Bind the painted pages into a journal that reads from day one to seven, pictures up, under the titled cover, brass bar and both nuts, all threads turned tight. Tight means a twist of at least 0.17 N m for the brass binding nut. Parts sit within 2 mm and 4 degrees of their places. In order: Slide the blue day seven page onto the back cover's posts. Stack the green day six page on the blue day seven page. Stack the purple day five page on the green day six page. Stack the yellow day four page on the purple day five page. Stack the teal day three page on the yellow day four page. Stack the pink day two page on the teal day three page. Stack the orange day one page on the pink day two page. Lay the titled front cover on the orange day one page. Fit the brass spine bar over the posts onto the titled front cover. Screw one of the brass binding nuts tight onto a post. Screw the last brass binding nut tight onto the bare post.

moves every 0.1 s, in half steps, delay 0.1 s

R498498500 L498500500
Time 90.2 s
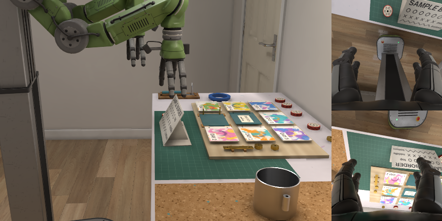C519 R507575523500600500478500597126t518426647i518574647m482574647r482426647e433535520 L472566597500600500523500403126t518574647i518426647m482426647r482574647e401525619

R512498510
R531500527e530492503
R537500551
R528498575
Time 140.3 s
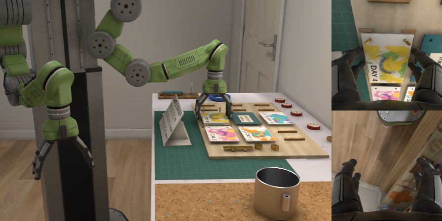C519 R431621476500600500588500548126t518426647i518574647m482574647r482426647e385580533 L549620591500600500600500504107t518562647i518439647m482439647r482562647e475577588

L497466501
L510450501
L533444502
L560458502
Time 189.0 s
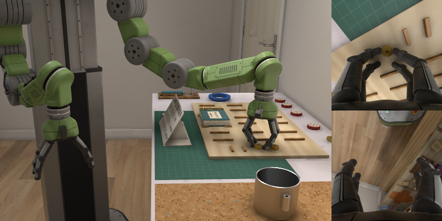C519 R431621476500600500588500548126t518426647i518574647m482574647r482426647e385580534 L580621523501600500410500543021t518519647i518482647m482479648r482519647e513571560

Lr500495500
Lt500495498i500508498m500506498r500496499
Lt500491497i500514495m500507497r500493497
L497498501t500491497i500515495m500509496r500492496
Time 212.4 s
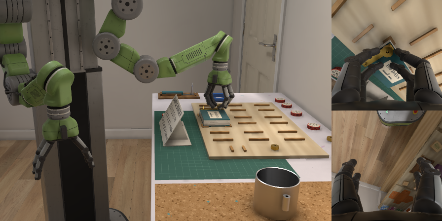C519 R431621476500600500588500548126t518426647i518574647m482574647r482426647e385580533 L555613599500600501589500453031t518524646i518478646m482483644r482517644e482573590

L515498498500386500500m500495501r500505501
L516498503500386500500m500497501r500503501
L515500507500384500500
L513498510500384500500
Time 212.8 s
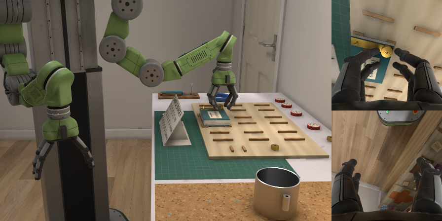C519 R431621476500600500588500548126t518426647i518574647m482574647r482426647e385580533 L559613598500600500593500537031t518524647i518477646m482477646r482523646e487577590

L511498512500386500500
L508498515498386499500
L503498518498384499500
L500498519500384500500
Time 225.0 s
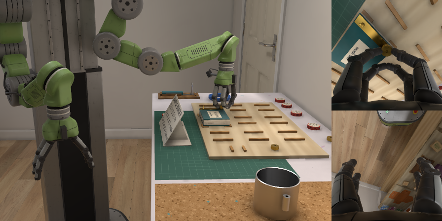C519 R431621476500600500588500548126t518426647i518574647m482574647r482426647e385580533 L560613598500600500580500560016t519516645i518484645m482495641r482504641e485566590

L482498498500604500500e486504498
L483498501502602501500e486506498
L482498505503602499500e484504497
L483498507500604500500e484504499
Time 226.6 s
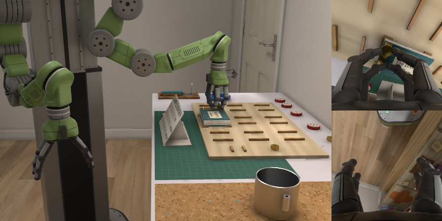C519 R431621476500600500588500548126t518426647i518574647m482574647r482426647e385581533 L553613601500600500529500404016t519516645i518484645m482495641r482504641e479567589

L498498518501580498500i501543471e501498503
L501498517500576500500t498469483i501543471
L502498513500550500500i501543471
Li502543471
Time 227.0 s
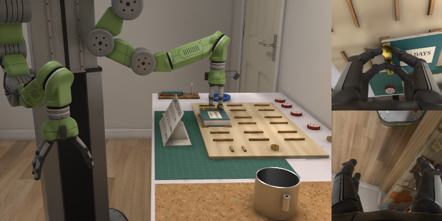C519 R431621476500600500588500548126t518426647i518574647m482574647r482426647e385581533 L553613603500600500482500402016t519517645i518484645m482495641r482504641e479566590

Li502543471
L499498504i502542471
L499498504500502500500i502542471
L500498506500516500500i502543471
L500498508501526498500i502543471
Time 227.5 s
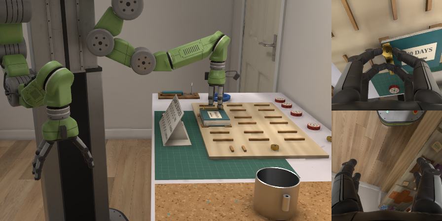C519 R431621476500600500588500548126t518426647i518574647m482574647r482426647e385581533 L553613603500600500478500403016t519517646i518484645m482495641r482504641e479566590

L500498506501520498500i502542471
Li502542471
L499498504500502500500i502543471
Li502543471
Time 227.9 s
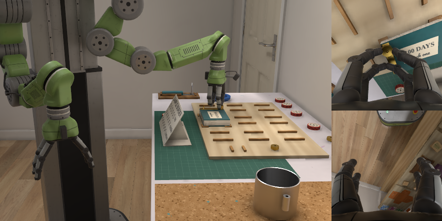C519 R431621476500600500588500548126t518426647i518574647m482574647r482426647e385581533 L553613604500600500465500406016t519517646i518485645m482495641r482504641e479565590

Lt499475488i502534480m500523486r500477486
Lt500491497i501513495m500509496r500491496
Lt500501500i500500501m500500501r500500501
L499498504i500499500m500499500r500501500
Lt499501499i500498499m500499499r500501499
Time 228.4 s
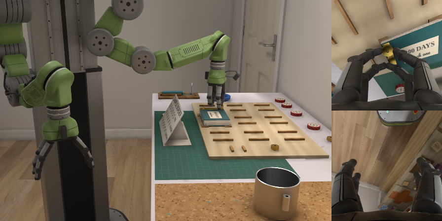C519 R431621476500600500588500548126t518426647i518574647m482574647r482426647e385581533 L553613604500600500465500406021t519520647i518483646m482493642r482506642e479565590

Lt500501499i500498499m500499499r500501499
Lt500502500i500496500m500497500r500503500
Lt500502500
Lm500498500r500502500
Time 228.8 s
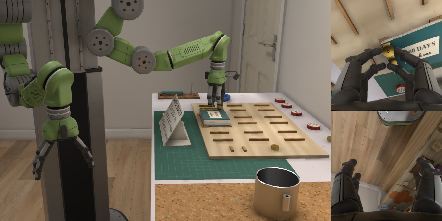C519 R431621476500600500588500548126t518426647i518574647m482574647r482426647e385581533 L553613604500600500465500406026t519522646i518481645m482491642r482508642e479565590

hold
Lt500499500i500498500m500493502r500508502
Li500498501m500490504r500511504
Lt500500501i500498501m500490504r500511504
hold
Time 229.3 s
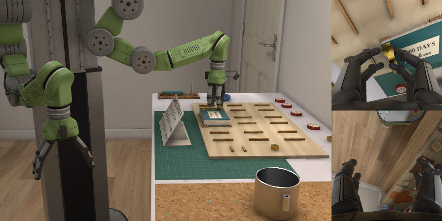C519 R431621476500600500588500548126t518426647i518574647m482574647r482426647e385581533 L553613604500600500465500406029t519522646i518478646m482483645r482517645e479565590

Lm500496501
Lr500502501
L498498499500494500500
L497498497500482500500
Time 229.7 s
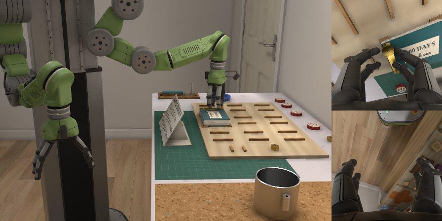C519 R431621476500600500588500548126t518426647i518574647m482574647r482426647e385581533 L553613604500600500465500406030t519523647i518477647m482478646r482522646e479565590

L497498491500444500500m500499501r500501500
L496498486500406500500
L499496483500388500500m500499500
L503498482500386500500
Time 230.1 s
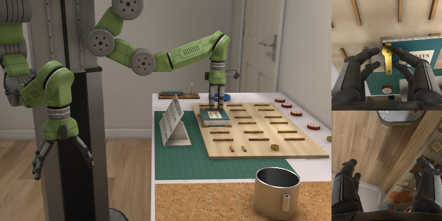C519 R431621476500600500588500548126t518426647i518574647m482574647r482426647e385581533 L553613602500600500515500401030t519523647i518477647m482477647r482523647e479568590

L507498483500384500500
L510498488500384500500
L513500492500384500500e516512501
L514500494498392499500e515504500
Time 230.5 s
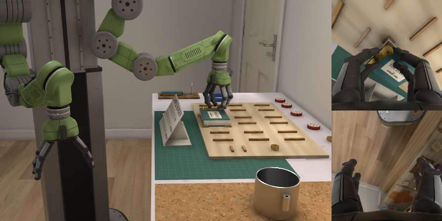C519 R431621476500600500588500548126t518426647i518574647m482574647r482426647e385581533 L554613599500600500579500438030t519523647i518477647m482476646r482523647e481572589

L508500496500432500500
L500500500500476500500
L497498501
hold
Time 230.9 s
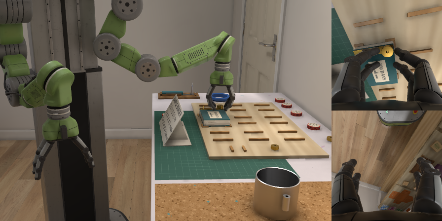C519 R431621476500600500588500548126t518426647i518574647m482574647r482426647e385581533 L556613598500600500599500485030t519523647i518477647m482476646r482523647e483572590

hold
hold
L498498499
hold
hold
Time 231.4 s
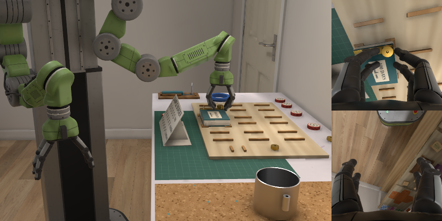C519 R431621476500600500588500548126t518426647i518574647m482574647r482426647e385581533 L556613598500600500599500485030t519523647i518477647m482476646r482523647e483572589

hold
Lt499494500i500505500m500505500r500494500
Li500511500m500511500r500489500
Lt500494499i500505500r500495500
Lt500499499i500505500m500505500r500494500
Lt500492497i500510496m500507497r500492497
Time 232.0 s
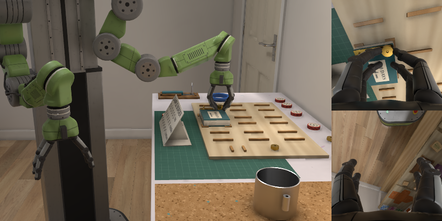C519 R431621476500600500588500548126t518426647i518574647m482574647r482426647e385581533 L556613598500600500599500485020t518519647i518483647m482485647r482516647e483572589

Lt500479491i500528487m500523488r500474487
Lt500468483i500541473m500537475r500462474
Lt500466480i500545469m500534475r500466475
Lt500467481i500544470m500531478r500469477
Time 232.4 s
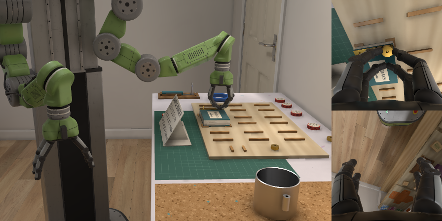C519 R431621476500600500588500548126t518426647i518574647m482574647r482426647e385581533 L556613598500600500599500485016t518517646i518484646m482495642r482504642e483572589

Lt500468482i500543471m500530479r500470479
Lt500469483i500543472
Lm500530480
hold
L494498500500510500500
L491498501500528500500
L491498501501530498500i500542473m500529480r500471480
L494498500501516498500
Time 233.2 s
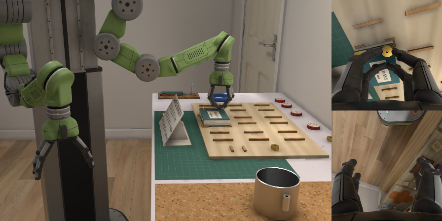C519 R431621476500600500588500548126t518426647i518574647m482574647r482426647e385581533 L556613598500600500596500473016t519517646i518484646m482495642r482504642e482572589

L496498501500506500500
hold
hold
L491496503500542500500
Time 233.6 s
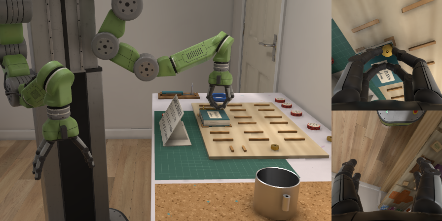C519 R431621476500600500588500548126t518426647i518574647m482574647r482426647e385581533 L556613598500600500595500469016t520517646i518484646m482495642r482504642e482572589

L485496508500578500500
L487498507500560500500
hold
hold
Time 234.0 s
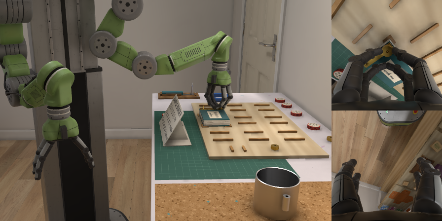C519 R431621476500600500588500548126t518426647i518574647m482574647r482426647e385581533 L554613599500600500577500437017t520517646i518484646m482495642r482504642e480569589

Li501542473
Lt498476489i501534482m500523486r500477486
Lt499492497i500513495m500508496r500492496
Lt500501500i500499500m500499500r500501500
hold
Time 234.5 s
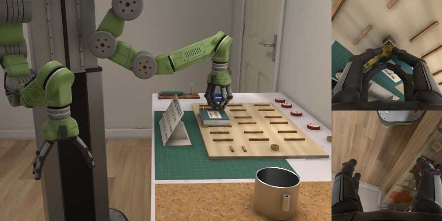C519 R431621476500600500588500548126t518426647i518574647m482574647r482426647e385581533 L554613599500600500577500436018t520518647i518484646m482494642r482505642e480569589

Lt500501500i500498500m500499500r500501500
Lt500501500i500498500m500499500r500501500
Lt499505500i500495500m500492501r500507501
Lt498505499i500495500m500489502r500512502
Lm500488503r500513503
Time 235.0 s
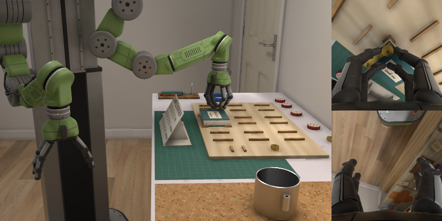C519 R431621476500600500588500548126t518426647i518574647m482574647r482426647e385581533 L554613599500600500577500436026t520522647i518480647m482491643r482509643e480569589

Lt499499500m500491503
Lr500506502
Lm500497501
hold
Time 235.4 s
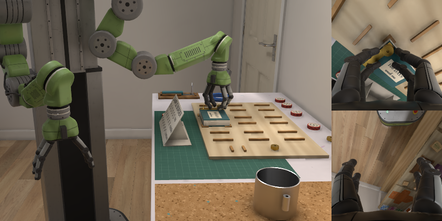C519 R431621476500600500588500548126t518426647i518574647m482574647r482426647e385581533 L554613599500600500577500436031t519523646i518477647m482478646r482522646e480569589

hold
L497488501t500501500m500499500r500501500
L501476498500498500500
L509470478500486500500m500499500r500501500
L521470454500474500500
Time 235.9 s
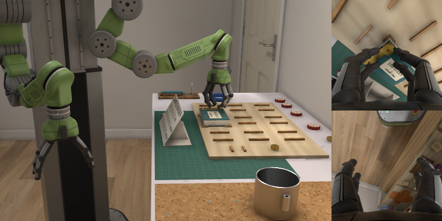C519 R431621476500600500588500548126t518426647i518574647m482574647r482426647e385581533 L554611598500600500577500437031t519524647i518477647m482477647r482523647e480568589

L530482432500466500500
L536494417501464498500e536498484
L541500410499466497500e540492479
L541500408498466499500e543492476
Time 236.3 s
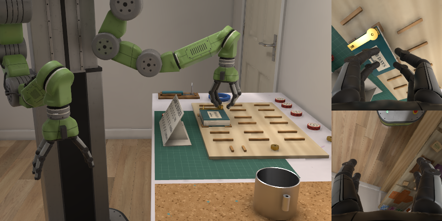C519 R431621476500600500588500548126t518426647i518574647m482574647r482426647e385581533 L560607585500600501590501456031t519524647i518477647m482476647r482524647e487567587

L539500409498464499500
L539498409499464497500
L541498410499466497500
L541500408499466497500
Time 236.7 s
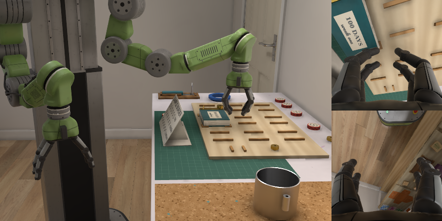C519 R431621476500600500588500548126t518426647i518574647m482574647r482426647e385581533 L570608562499600501599501484032t519524647i518477647m482476647r482524647e500566579

L541500408499466497500
L541498408499466497500
L539498409497464497500
L539500409497464497500
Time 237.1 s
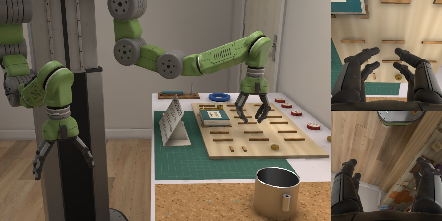C519 R431621476500600500588500548126t518426647i518574647m482574647r482426647e385581533 L578608545499600502600501506032t519524647i518477647m482476647r482524647e509565571

L541500410499466497500
L541500410499466497500
L539510414497464497500
L534520423497464497500
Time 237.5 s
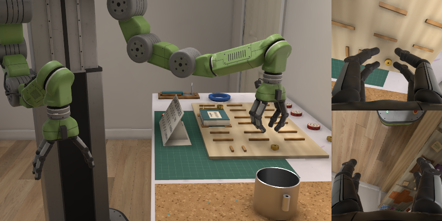C519 R431621476500600500588500548126t518426647i518574647m482574647r482426647e385581533 L588609523499600501594500535032t519524647i518477647m482476647r482524647e523559556

L523528446499466497500
L510530474499468497500
L502520492497480497500
L499506502497492497500
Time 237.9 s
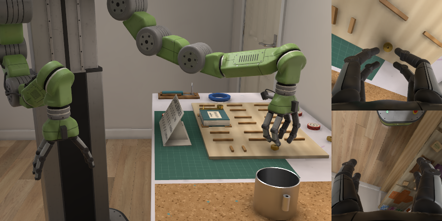C519 R431621476500600500588500548126t518426647i518574647m482574647r482426647e385581533 L592615513499600502584500554032t519524647i518477647m482476647r482524647e526556552

hold
L497498501
L497500501
L499508504
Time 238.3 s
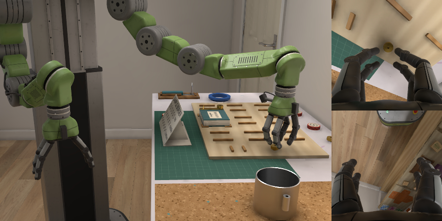C519 R431621476500600500588500548126t518426647i518574647m482574647r482426647e385581533 L593616513500600500582500557032t519524647i518477647m482476647r482524647e526557552

L500514506
L499520504
L497522501
L497516501
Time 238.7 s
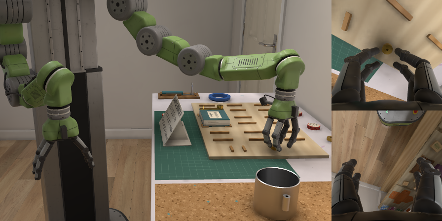C519 R431621476500600500588500548126t518426647i518574647m482574647r482426647e385581533 L593619513500600500582500557032t519524647i518477647m482476647r482524647e526558552

L497508501
hold
Li500499500
hold
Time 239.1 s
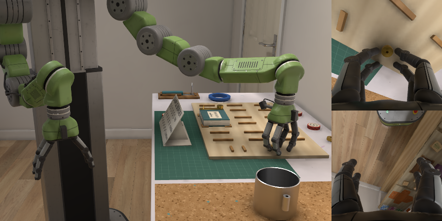C519 R431621476500600500588500548126t518426647i518574647m482574647r482426647e385581533 L593621513500600500582500557032t519524647i518476647m482476647r482524647e526559552

hold
Lt500495500i500505500m500505500r500495500
Lt500490500
Lt500495500i500505500m500505500r500495500
Lt500495500i500505500m500506500r500495500
Lt500500499i500501500m500505500r500495500
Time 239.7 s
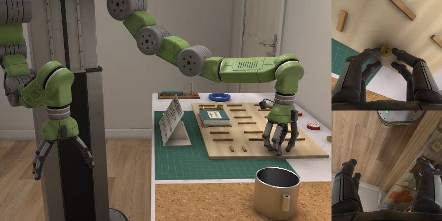C519 R431621476500600500588500548126t518426647i518574647m482574647r482426647e385581533 L593621513500600500582500557022t519518647i518480647m482481647r482518647e526559552

Lt500498499i500502499m500501499r500499499
Lt500495498i500508497m500505498r500495498
Lt500491497i500513495m500509496r500491496
L497490501i500513496m500509497r500491497
